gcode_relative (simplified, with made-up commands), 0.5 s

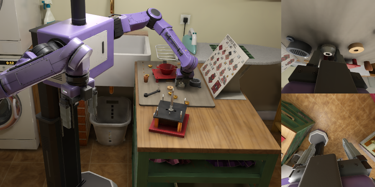R 351 -414 309, 0 0 -100, -21 -98 0, 94. L 375 517 31, -28 41 -87, -83 -56 0, 47. Base. Camera 873 -1079 851, -38 79 -48, 89 45 4

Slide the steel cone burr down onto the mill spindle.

T2 G91 G1 X7.3 Y-22.0 Z37.5 A0.0 B0.0 C-1.5 S36.4
